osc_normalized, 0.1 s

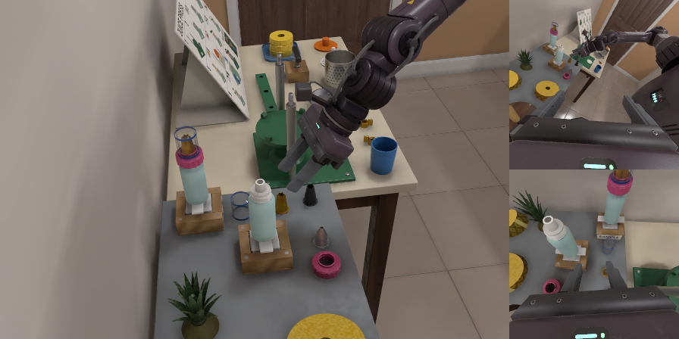R 456 -399 920, 63 2 -78, 8 -100 4, 44. L 309 46 1182, -5 -86 -50, -90 -18 39, 110. Camera 592 245 1497, -9 -76 -65, -98 16 -6

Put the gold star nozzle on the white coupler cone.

[-0.025, -0.053, -0.087, 0.010, -0.057, -0.087, 0.20, 0.000, 0.000, 0.000, 0.000, 0.000, 0.000, -1.00]
